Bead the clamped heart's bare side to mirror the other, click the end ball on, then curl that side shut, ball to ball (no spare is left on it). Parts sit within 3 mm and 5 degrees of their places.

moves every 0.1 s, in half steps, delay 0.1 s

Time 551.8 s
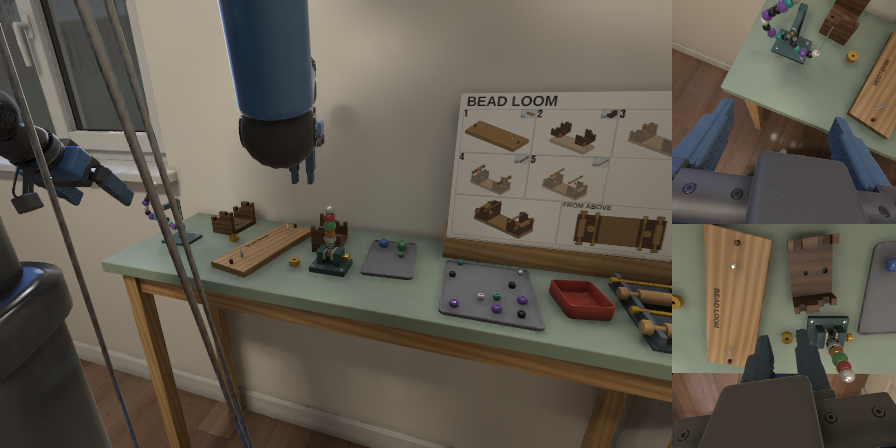C522 R485552443499600500599501486024e482514365 L388549411507573568599500489094e363506294

R601500460
R597500453
R594500446
R589500442
R587502436499502498500
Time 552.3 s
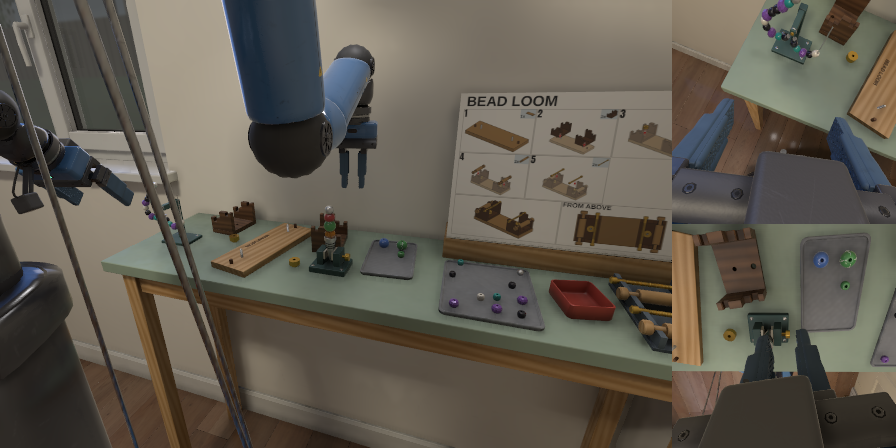C522 R512552430499600500599501485024e485515357 L388549411507573568599500489094e363506294

R581502430
R577500426
R575500422
R572502421
R572502421
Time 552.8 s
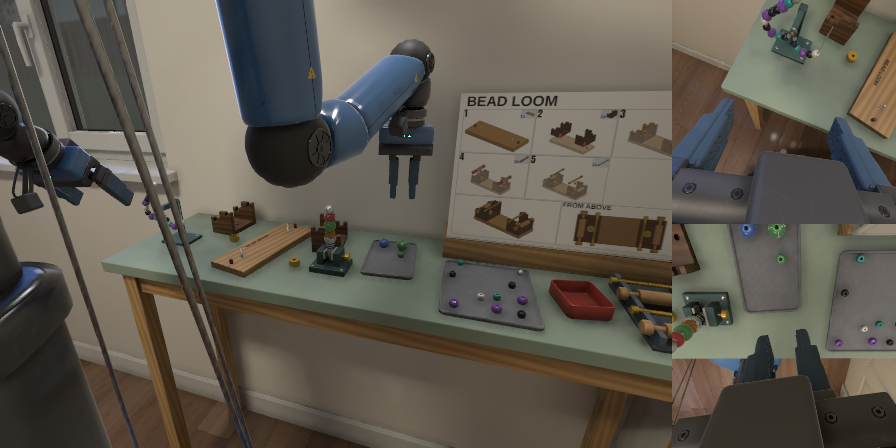C522 R534552409499600500599501484024e485516350 L388549411507573568599500489094e363506294

R573502418
R571506419
R572514421
R569532427499502498500
R561554438
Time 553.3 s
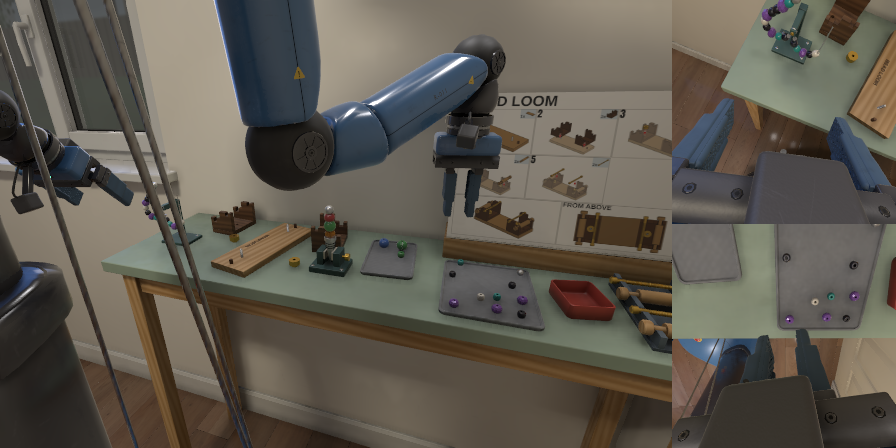C522 R554555387499600501599501484024e487516349 L388549411507573568599500489094e363506294

R549576455
R538592472
R526594485
R519584493
R512562496
